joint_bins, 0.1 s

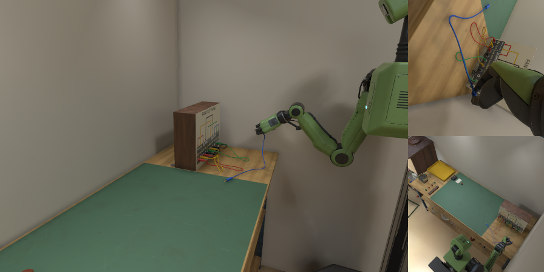R joints 11 4 127 -81 -80, 546 -228 138, 60 -64 -48, 59 76 -27, 0, tips 11 36 124, 16 58 125, 6 44 66, -10 42 58. Torso joints 666. Base. Camera 313 1026 478, 39 -88 -28, -92 -40 1

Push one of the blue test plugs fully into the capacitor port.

130 128 124 128 122 0 128 128 128 128 128 128 128 128 128 128 128 128 128 128 128 128
